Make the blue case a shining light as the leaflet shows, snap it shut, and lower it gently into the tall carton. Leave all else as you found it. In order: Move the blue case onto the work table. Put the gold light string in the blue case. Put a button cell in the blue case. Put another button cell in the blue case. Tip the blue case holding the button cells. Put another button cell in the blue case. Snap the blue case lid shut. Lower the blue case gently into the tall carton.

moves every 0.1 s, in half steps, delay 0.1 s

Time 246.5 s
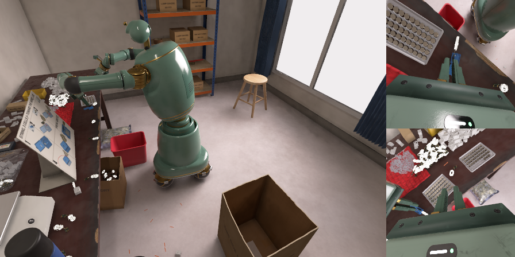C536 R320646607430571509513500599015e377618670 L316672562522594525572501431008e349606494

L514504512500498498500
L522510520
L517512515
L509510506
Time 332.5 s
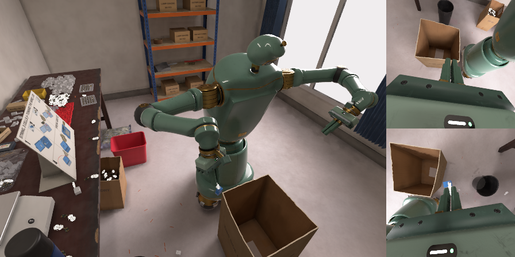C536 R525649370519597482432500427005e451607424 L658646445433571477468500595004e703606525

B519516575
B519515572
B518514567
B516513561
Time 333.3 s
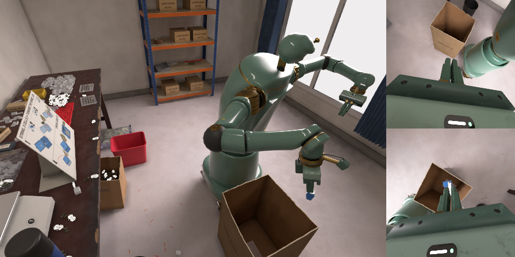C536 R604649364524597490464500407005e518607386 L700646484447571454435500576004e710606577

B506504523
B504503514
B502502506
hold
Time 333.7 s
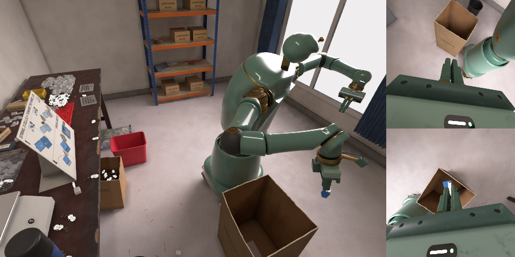C536 R616649366525597492470500405005e532607382 L704646492450571451430500572004e709606587

hold
hold
hold
R488536524501508502500
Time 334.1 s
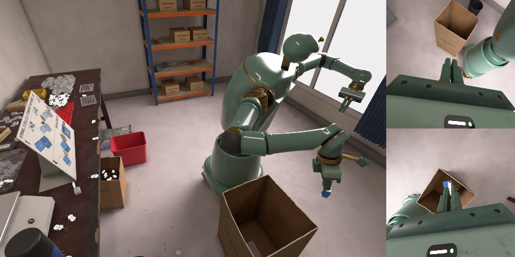C536 R616649366525597492470500405005e533607382 L704646492450571451430500572004e710606587

R474576545504516507500
R470590554506518508500
R472588555506518508500
R470588554504518507500
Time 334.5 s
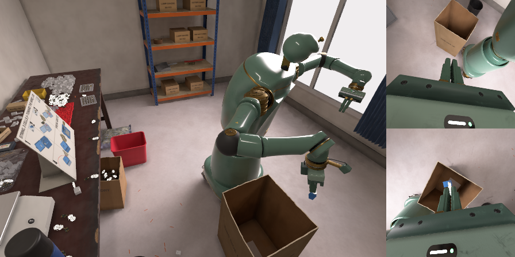C536 R611665375519598493459501409005e529610384 L704646492450571451430500572004e710606587

R470588554504518507500
R470588554506518508500
R471588557506518508500
R471588557506520508500
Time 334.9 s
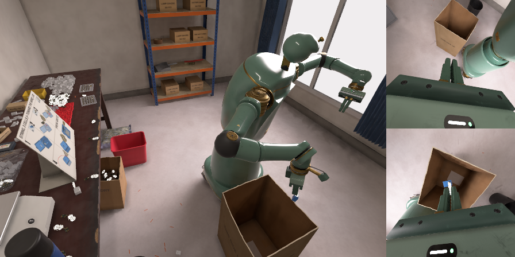C536 R605684387512599494447501415005e528612384 L704646492450571451430500572004e710606587

R472586555504520507500
R472588555504518507500
R472588555506518508500e533526486
R470588554506518508500e539528485
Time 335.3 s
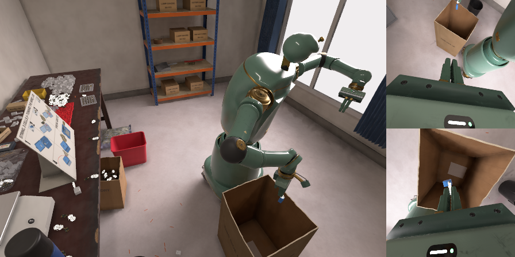C536 R599704399505600497435501424005e533617382 L704646492450571451430500572004e710606587

R472586553505518505500e542534488
R476586547503512505500
R482586537503508503500
R487586528
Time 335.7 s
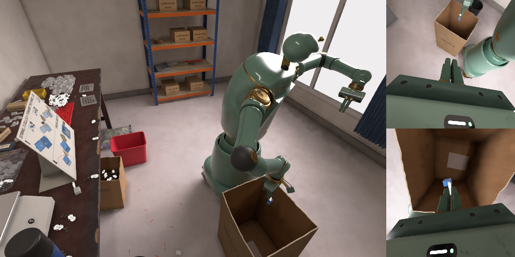C536 R593724410500600499427499432005e542625379 L704646492450571451430500572004e709605587

R488584524
R488584522
R490582522
R491568518
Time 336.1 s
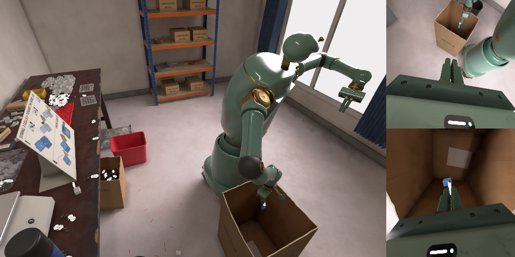C536 R591743415500600500426500433005e550637380 L704646492450571451430500572004e709605587

R495550513
R496524507
R499506504
hold
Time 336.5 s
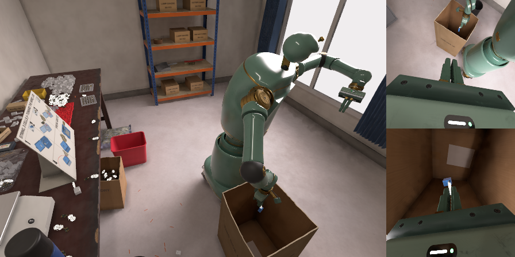C536 R589752417500600500426500432005e554644383 L704646492450571451430500572004e709605587

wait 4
R502500499
hold
hold
hold
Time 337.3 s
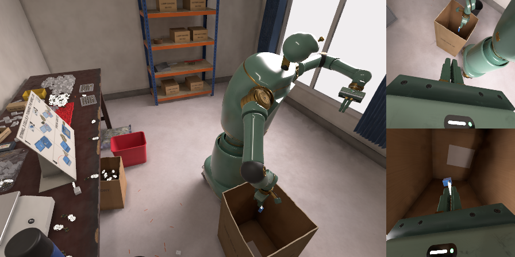C536 R590752417500600500426500433005e555644383 L704646492450571451430500572004e709605587

R498502501 L500504500e502514499
R497514503e496520499 L500516500e504536499
R498530501e492538500 L500532498e506560500
R498544501501500502500e489552501 L500546498501500502500e509570498
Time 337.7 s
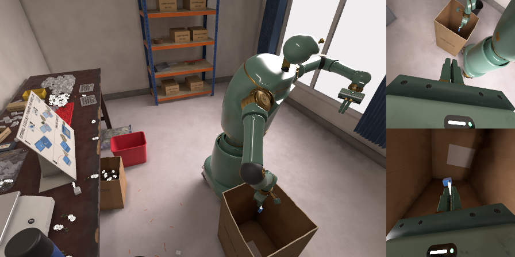C536 R590754417500600500426500432005e554646383 L705649492450571451430500572004e710609587

R498554501e491560504 L500554500e508572500
R500548500e491554502 L500546500e506562501
R500538500e492546498 L500538500e506554501
R500538500e492546498 L500538500e506552501
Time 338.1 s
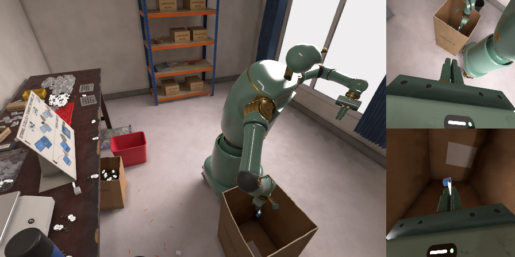C536 R589765418498600501426499432005e552658383 L705660492449571452430499572004e712624587

R500542500e492548498 L500540502e505554503
R500538500e492546498 L498538501e505552503
R500538500499500498500e492546498 L498536501498500500500e503550503
R500536498e490544499 L498532501e503550503
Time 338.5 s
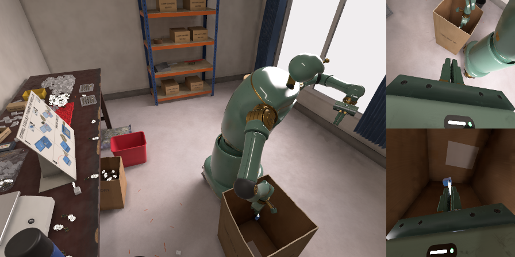C536 R589774417499600501426500432005e551668382 L705669492449571452430499572004e713635587

R502526499e486538498 L498524501e504546501
R502510499e487522503 L498508501e502530500
Le500514502
hold
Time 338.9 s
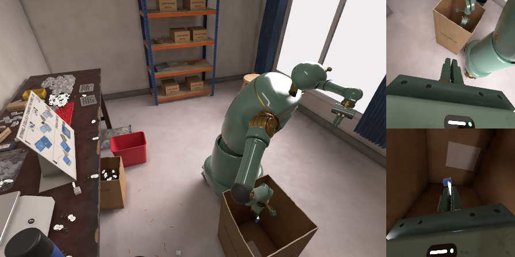C536 R590778417500600500426500432005e548676382 L705672492449571451430500572004e714644588

L500502500500500500500
hold
hold
hold
Re487506509
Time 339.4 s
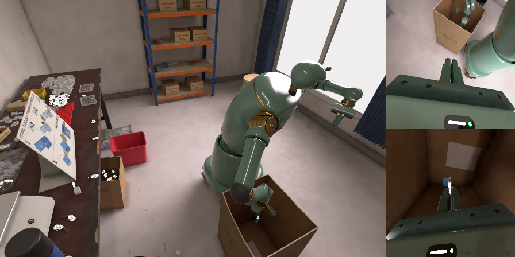C536 R590778417500600500426500432005e548676383 L704672492450571451430500572004e714645588

Re474512520
Re469512525
R500498500499502498500e468512527
Re469514531
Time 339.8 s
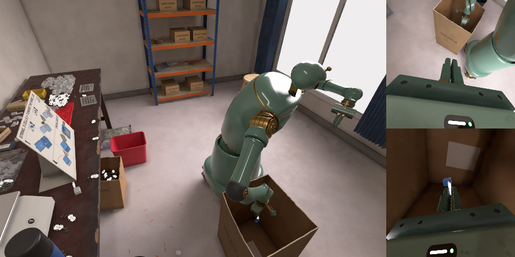C536 R590778417500600500426500432005e544678386 L704672492450571451430500572004e714645588

Re471514534
Re470516536
R498500500e472518538
Re471516540
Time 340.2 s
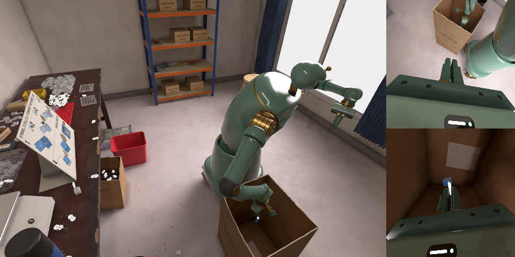C536 R590778417500600500426500433005e537681393 L704673492449571451430500572004e714645588

Re472518546
R497512503e479524550
R494546509e496536547
R495576513e514546543
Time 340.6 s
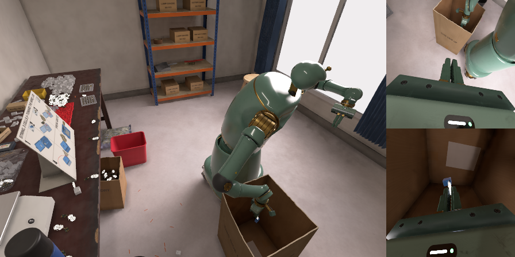C536 R590781417500600500426500433005e531684403 L704672492450571451430500572004e714645588

R494588517
R494586517500500500500
R495586513
R498584510
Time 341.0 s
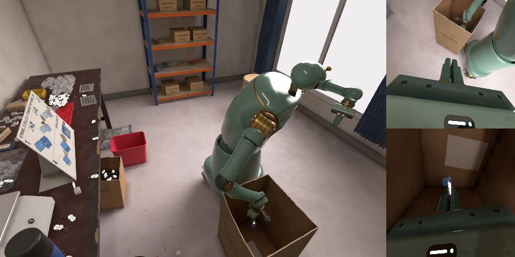C536 R588800421500600500426500433005e536694411 L704672492450571451430500572004e714645588

R499582506
R500578502
R500578502
R500576502
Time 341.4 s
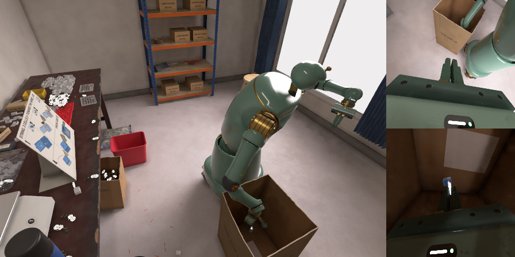C536 R588818422500600500426500433005e545703417 L704672492450571451430500572004e714645588

R500566500
R500552500
R498538500
R498532501
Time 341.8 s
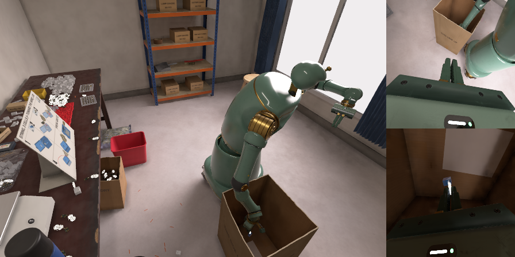C536 R588832422500600500426500433005e559710423 L704672492450571451430500572004e714645588

R500532502
R500532508504500501500
R498532514506500501500
R500522498498500501500e594510544
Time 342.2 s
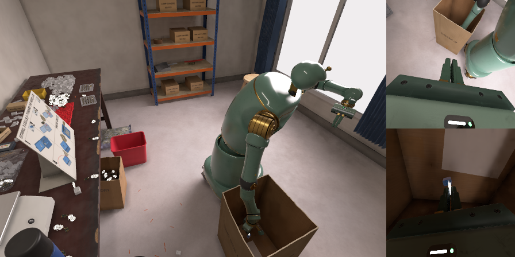C536 R588839423500600501426501433005e571713427 L704673492450571451430500572004e714645588

R502506486e555504526
R497500495
hold
R498500500500500500525
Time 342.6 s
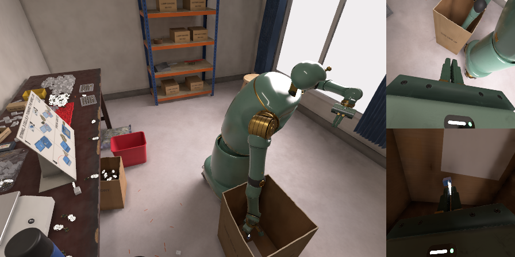C536 R588841422500600500426500433005e583715432 L704672492450571451430500572004e714645588

hold
hold
hold
hold
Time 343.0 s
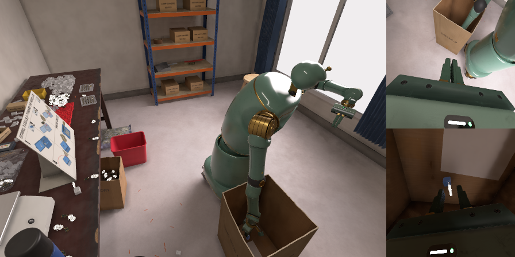C536 R588841422500600500426500433030e583715432 L704673492450571451430500572004e714645588

hold
hold
hold
hold
